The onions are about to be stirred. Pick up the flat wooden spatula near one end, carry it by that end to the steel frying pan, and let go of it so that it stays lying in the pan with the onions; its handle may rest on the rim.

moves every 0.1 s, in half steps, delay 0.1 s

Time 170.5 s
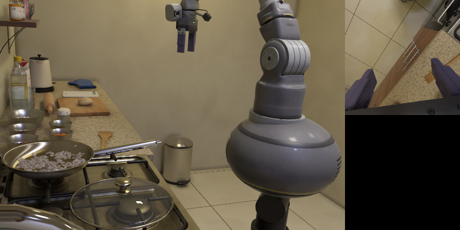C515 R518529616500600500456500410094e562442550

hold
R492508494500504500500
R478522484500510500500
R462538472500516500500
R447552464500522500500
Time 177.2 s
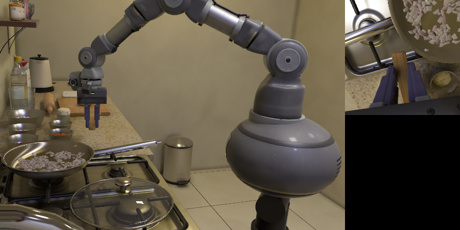C515 R438590534502600495402501478020e504482521

R486484379493490498500
R485484380493490498500
R485482380493490498500
R485482380493490498500
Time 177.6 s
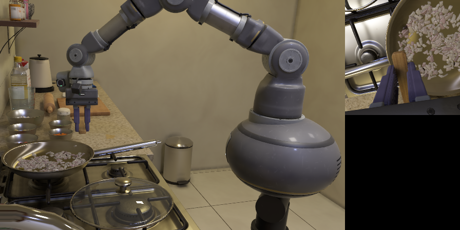C515 R435587512503600491404501472020e503481511

R485484380494490500500
R485488380494490500500
R485494383494490500500
R485506393494492500500
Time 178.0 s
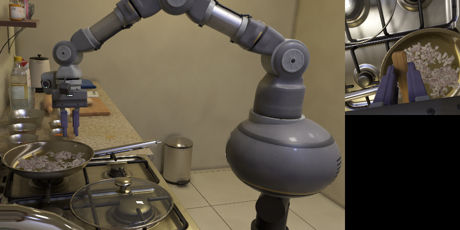C515 R432584489505599488406501466020e503484502

R488518404494494500500
R491530423496494498500
R492534440497496500500
R495536461
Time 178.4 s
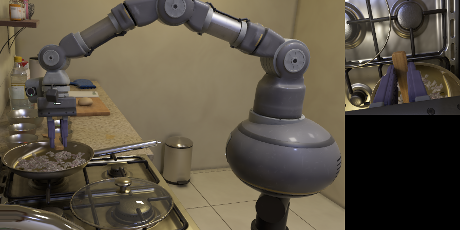C515 R430587471507599485408501461020e500492493

R497530476
R501518489
R499506496
hold
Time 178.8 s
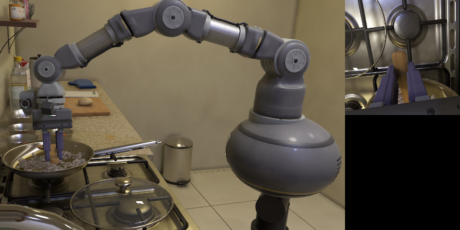C515 R429593465507598484408500461020e499498491

hold
R503512497
R506526495
R507534493
R506532495
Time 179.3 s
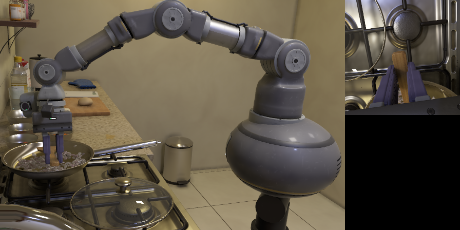C515 R430595464507598484408500461020e499499490

R507524496
R506518498
R503510497
hold
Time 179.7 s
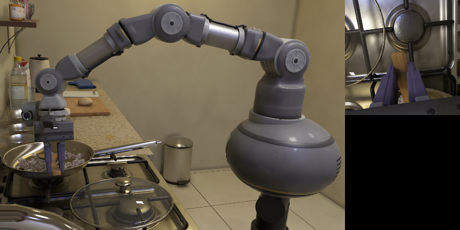C515 R431601464507598484408500461020e499502489

hold
hold
R500500500500500500540
R500500500500500500540
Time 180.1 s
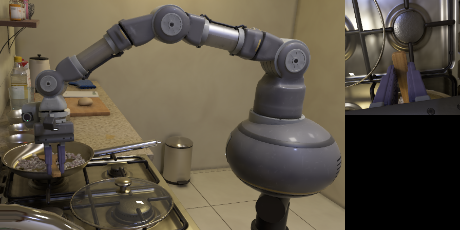C515 R431601463507599484408500461020e499502489

R500500500500500500540
R500500500500500500540
R500500500500500500540
R501500501500500500540
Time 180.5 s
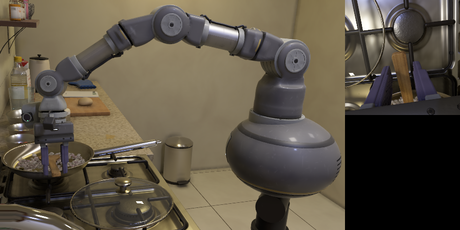C515 R431601463507599484408500461058e499502489

R501496501500500500534
R501488501
R503468500
R507446502
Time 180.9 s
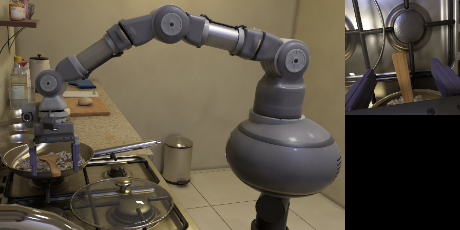C515 R431601464507599484408500461094e499501489

R514422504
R522406504
R534402508
R547408511
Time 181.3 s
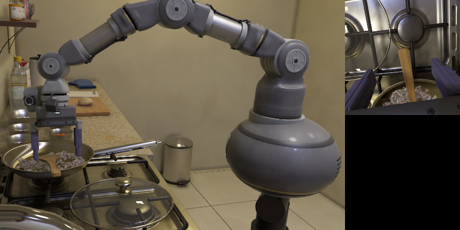C515 R433588464507599484408500461094e502490490

R553422515
R553434515
R545450511
R536460508
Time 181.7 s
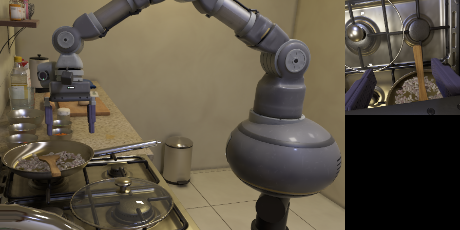C515 R442573466506599484408499461094e510473492

R524476506
hold
hold
hold
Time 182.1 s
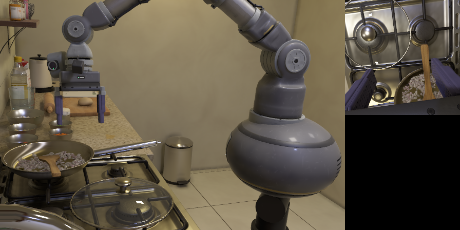C515 R447567467507599484408500461094e514467493

hold
hold
hold
hold
hold
